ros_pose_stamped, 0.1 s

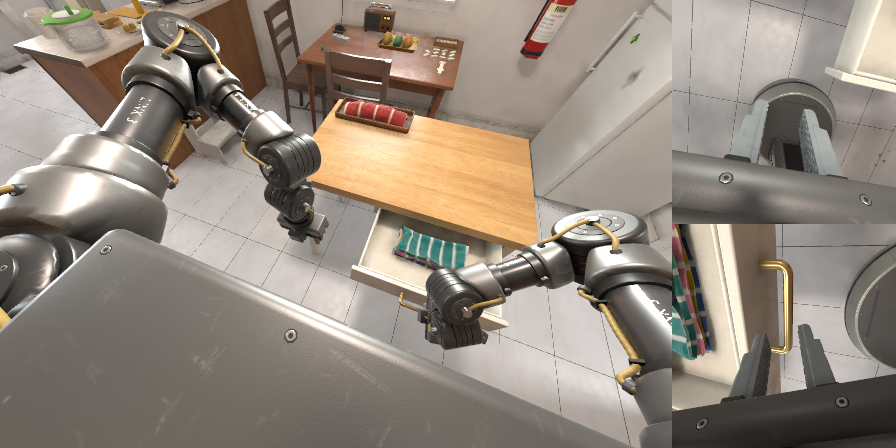R 336 -172 832, 34 0 -94, -92 -21 -33, 27. L 370 202 975, 14 -5 -99, 0 -100 5, 31. Base. Camera 115 26 1520, 50 20 -84, 37 -93 0
right_pose: {position: {x: 0.3355, y: -0.1718, z: 0.8324}, orientation: {x: -0.767, y: 0.618, z: -0.132, w: 0.107}}
right_gripper: {position: 0.0270}
left_pose: {position: {x: 0.3704, y: 0.2020, z: 0.9750}, orientation: {x: 0.997, y: 0.000, z: 0.071, w: 0.026}}
left_gripper: {position: 0.0305}
base: {forward: 0.0000, left: 0.0000, turn_left: 0.000}

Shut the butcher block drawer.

right_pose: {position: {x: 0.3354, y: -0.1686, z: 0.8202}, orientation: {x: -0.719, y: 0.673, z: -0.127, w: 0.119}}
left_pose: {position: {x: 0.3703, y: 0.2019, z: 0.9750}, orientation: {x: 0.997, y: 0.001, z: 0.071, w: 0.026}}
base: {forward: 0.0002, left: 0.0000, turn_left: 0.000}
